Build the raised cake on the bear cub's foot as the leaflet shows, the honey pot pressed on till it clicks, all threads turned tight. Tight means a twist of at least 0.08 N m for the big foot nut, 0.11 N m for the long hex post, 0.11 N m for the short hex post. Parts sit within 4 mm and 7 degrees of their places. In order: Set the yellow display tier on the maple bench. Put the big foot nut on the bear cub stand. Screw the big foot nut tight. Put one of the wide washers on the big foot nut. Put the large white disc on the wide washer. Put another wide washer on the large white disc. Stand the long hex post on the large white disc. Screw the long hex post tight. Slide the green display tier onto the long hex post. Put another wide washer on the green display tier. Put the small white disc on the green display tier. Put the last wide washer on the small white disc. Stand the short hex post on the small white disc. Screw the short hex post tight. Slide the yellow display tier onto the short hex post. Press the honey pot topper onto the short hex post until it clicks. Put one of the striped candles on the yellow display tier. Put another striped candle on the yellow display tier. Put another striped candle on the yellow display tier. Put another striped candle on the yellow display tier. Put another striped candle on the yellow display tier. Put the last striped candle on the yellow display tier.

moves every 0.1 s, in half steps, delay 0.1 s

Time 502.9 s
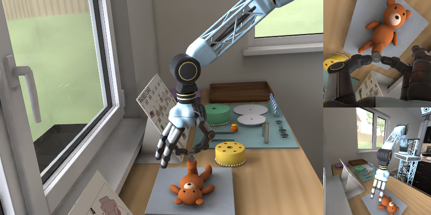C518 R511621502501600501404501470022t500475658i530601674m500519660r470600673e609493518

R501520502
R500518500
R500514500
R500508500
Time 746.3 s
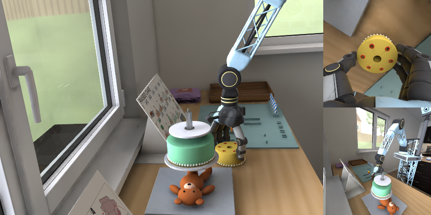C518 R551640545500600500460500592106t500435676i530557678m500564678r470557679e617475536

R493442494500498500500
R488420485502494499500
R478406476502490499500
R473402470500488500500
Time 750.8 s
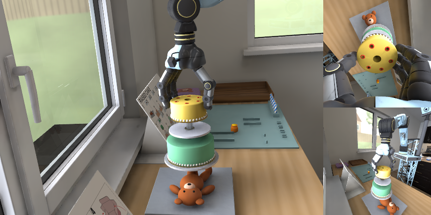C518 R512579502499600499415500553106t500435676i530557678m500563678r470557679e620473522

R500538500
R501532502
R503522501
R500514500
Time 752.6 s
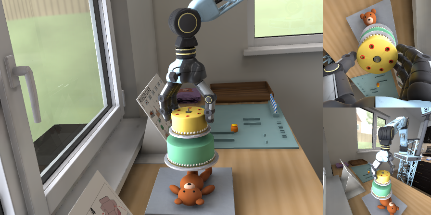C518 R512588502499600499415500553117t500429676i530564678m500570678r470564679e618475522

Rm500501500
Rm500498500
hold
Rt500500499
R500496500t500500499
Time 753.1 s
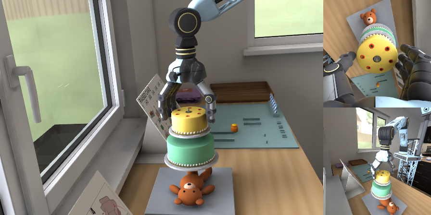C518 R512587502499600499415500553121t500427676i530570678m500571678r470570679e618475522

R500484500t500501500
R500468500t500500501
R502458499
R500460500
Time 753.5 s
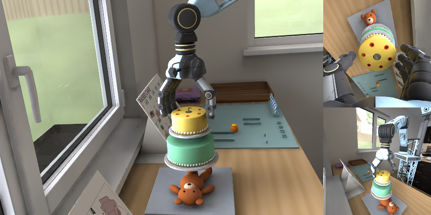C518 R512582502499600499415500553121t500427676i530570678m500571678r470570679e620473522

R500474500
hold
hold
Rt500500499
Rr500501499
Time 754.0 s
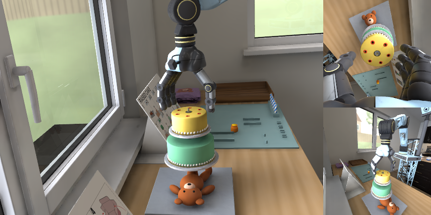C518 R512579502499600499415500553121t500427676i530570678m500571678r470570679e620473522

Rt500497500i500509499m500503501r500510499
Rt500490501i500521496m500509501r500522496
Rt500486502i500537490m500515501r500537490
Rt500487501i500543482m500515500r500545480
Ri500534482m500510499
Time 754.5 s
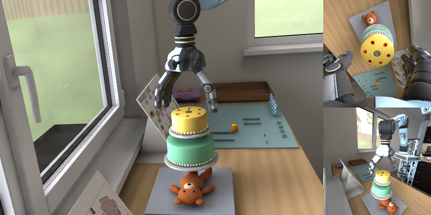C518 R512579502499600499415500553149t500414677i530606670m500586679r470607670e620473522

Rt500495499
Rt500495499r500505495
Rm500501500r500502498
R501498504t500500499i500501499m500498500
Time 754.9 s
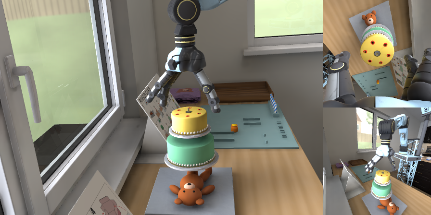C518 R512579502499600499415500553153t500408676i530624658m500590678r470622660e620473522

R507488512t500506499m500494500
R515480527500498500500t500509499m500491500
R531484557t500510500m500490500
R546496585501498502500t500510500m500490500
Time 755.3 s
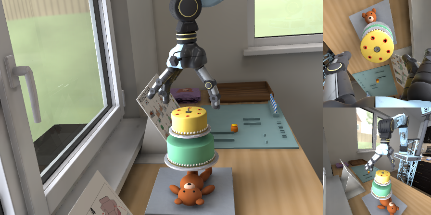C518 R515576508499600499415500552141t500417676i530624657m500581678r470622660e623468525

R553516598t500509500m500489500
R552530596502498499500t500507500m500489500
R548546591502496499500t500506500m500489500
R547552589t500506500m500489500
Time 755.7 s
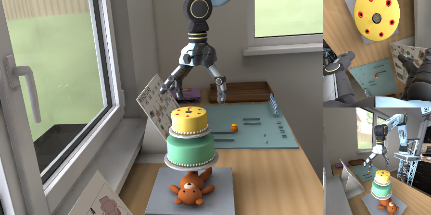C518 R525582528498600500413499550119t500426676i530624657m500568678r470622659e629460534

R550552590t500507500m500489500
R549554588502498499500t500508500m500489500
R547554587t500508499m500488500
R547554589503498501500t500509499m500488499
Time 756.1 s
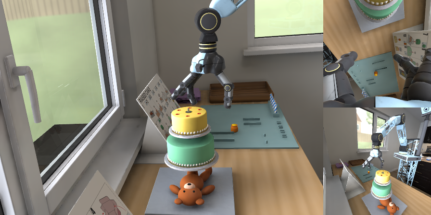C518 R535594546498600500413498549098t500434676i530624657m500554678r470622659e631458543

R548554591501498502500t500509499m500488494
R547554589501498502500t500509500m500489489
R547554589t500509500m500489485
R547554589502498499500t500509500m500490487
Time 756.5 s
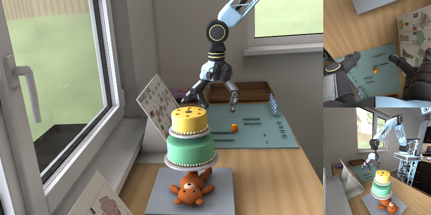C518 R544605565497600501412497548072t500443676i530624657m500539668r470622659e632459552

R547554589503496501500t500509498m500496492
R547554589t500510493m500496497
R549556588t500511488
R549556588500498500500t500512484
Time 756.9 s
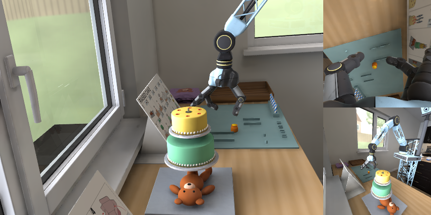C518 R554616583497600501411496546054t500456670i530625657m500532660r470622659e632461563

R547556589t500511488
R547554589503498501500t500505499i500499501m500496499r500502498
R548556584503498501500t500496504i500501500m500499500
R543556578t500498499
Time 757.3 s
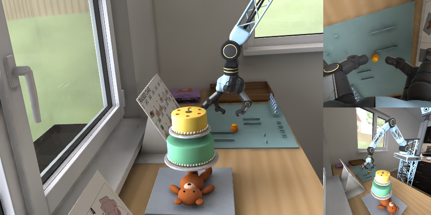C518 R564628601496600502410496544042t500464662i530625657m500530660r470622660e631466575

R530554555501498502500t500501496r500503497
R516548530t500504496m500501500
R505528509t500502500i500499501m500496499r500503497
R501510502t500500499i500500499m500501500r500504496
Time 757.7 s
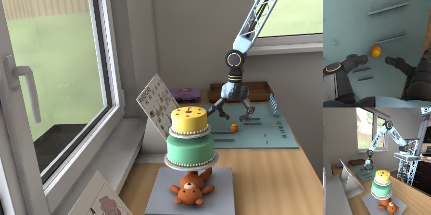C518 R568638609496600502410496543042t500465658i530624658m500530660r470621661e630471583

Rt500502499m500501500r500504496
Rt500502499i500502498r500503497
Ri500505496
Ri500505496r500503497
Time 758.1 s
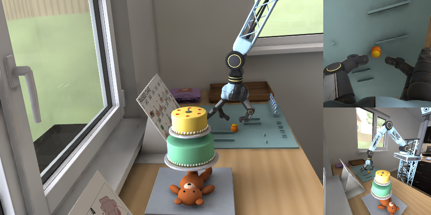C518 R568638609496600502410495543041t500467658i530622659m500531660r470619662e629471583

Ri500503497r500503497
Rr500503497
Rr500506495
Ri500503497
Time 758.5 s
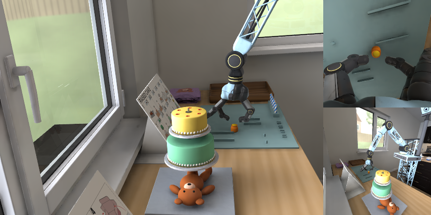C518 R568638609496600502410495543041t500467658i530622659m500531660r470618663e629471582

R500502500
R499512498
R497524497
R497534497
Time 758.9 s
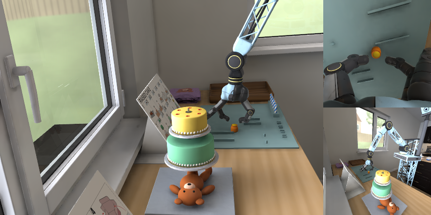C518 R568640609496600502410495543041t500467658i530622659m500531660r470624657e628473583

R499536498
R500532500
R501526502
R500518500
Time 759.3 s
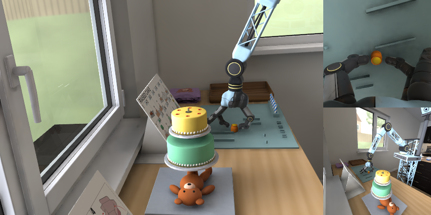C518 R567647609496600502410495543041t500467658i530622659m500531660r470624657e625478584

R502512499
hold
hold
hold
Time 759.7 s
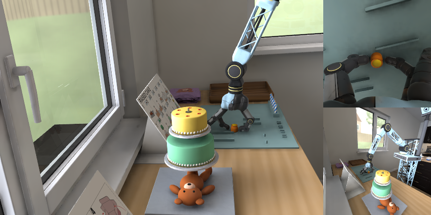C518 R568648608496600502410495543041t500467658i530622659m500531660r470624657e624479584

Rt500502500i500502498m500499500
Rt500506500m500495500
Rt500509500m500492500
Rt500511500i500503497m500489500
Rt500510500m500489500
Rt500497499m500499499
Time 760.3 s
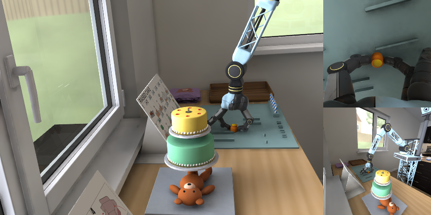C518 R568648608496600502410495543027t500474658i530621660m500524660r470624657e624479584

Rt500499498i500501499m500494496r500497502
Rt500502496i500497503m500490493r500493506
Rt500505497i500493505m500490495r500492507
R500500500t500508497i500492506m500490496r500492506
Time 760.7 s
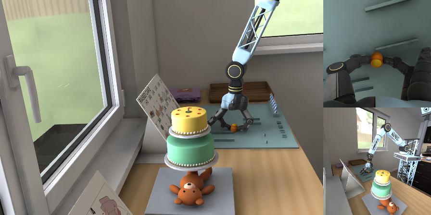C518 R567648608496600502410495543027t500472657i530619662m500522658r470620661e624479584

Ri500492506m500490497r500492506
Ri500492505r500492506
Ri500492505r500492505
R500496500i500495503r500493505
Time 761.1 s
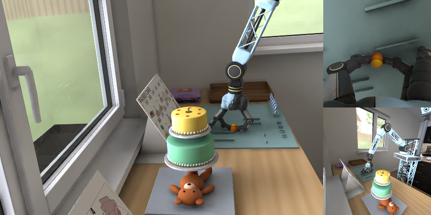C518 R567648608496600502410495543026t500473657i530608670m500523659r470611668e624479584

R500486500i500494503r500497502
R499470496r500497502
R489450478i500495503r500501499
R477436457i500495502
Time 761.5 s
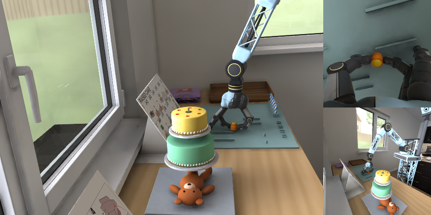C518 R567644608496600502410495543026t500473657i530601673m500523659r470604673e626475582

R464432435
R457436422499498498500
R455440417i500497501
R454440415
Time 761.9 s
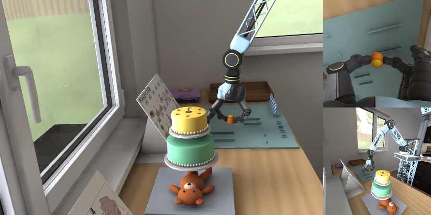C518 R560631594496600502410495543026t500473657i530597675m500523659r470603673e628467570

R454438415500498500500
R455438417
R455440417
R455440417
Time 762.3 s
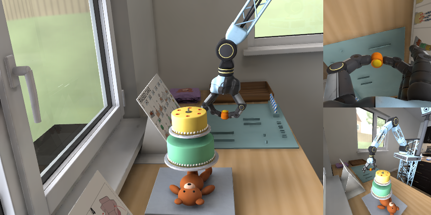C518 R550618577496600502409495542026t500473657i530595676m500523659r470603673e629462557

R455440417
R453438417500498500500
R455440417
R457440416
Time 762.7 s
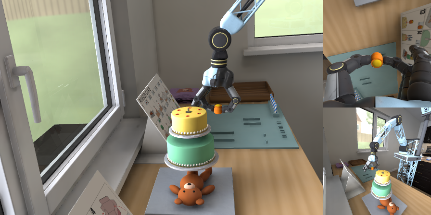C518 R541606559496600502409495541026t500473657i530595676m500523659r470603673e631459547

R455440417
R455438417500498500500
R455440417
R455440417498498501500
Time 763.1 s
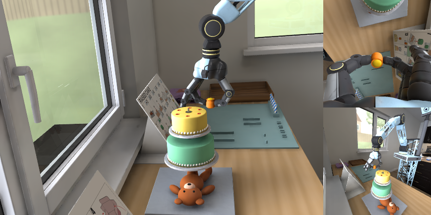C518 R532593542496600503409495540026t500473657i530595676m500523659r470603673e631459538

R454442415
R454444415
R453448413500498500500
R450454410
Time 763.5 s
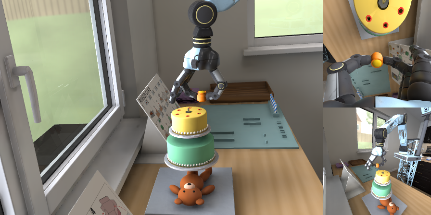C518 R522581524496600502409495540026t500473657i530595676m500523659r470603673e629461531

R449460408500498500500
R453472411
R466498434
R481520462
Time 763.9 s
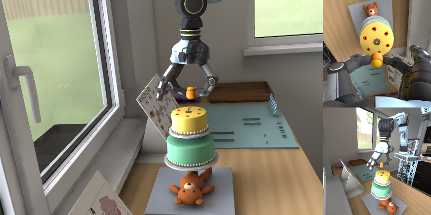C518 R513574505496600502408495539026t500473657i530595676m500523659r470603673e623469523

R491520488
R497508497
hold
hold
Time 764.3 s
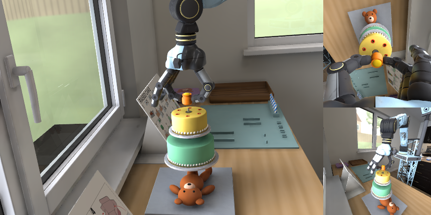C518 R511577502496600502408495539026t500473657i530595676m500523659r470603673e622471522

hold
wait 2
R502508499497500499500
R503518501
R503520501
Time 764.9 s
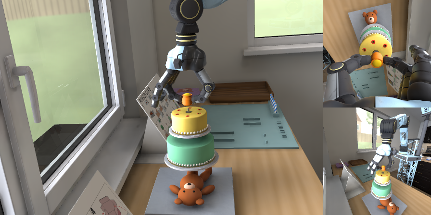C518 R511579502496600501408496539026t500473657i530595676m500523659r470603673e621472522

R502514499
R502510499
R501510502
R501512502
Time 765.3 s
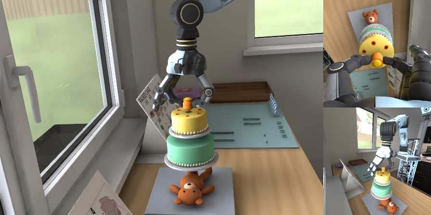C518 R511582502496600501408496539026t500473657i530595676m500523659r470603673e621472522

R500510500
hold
hold
hold
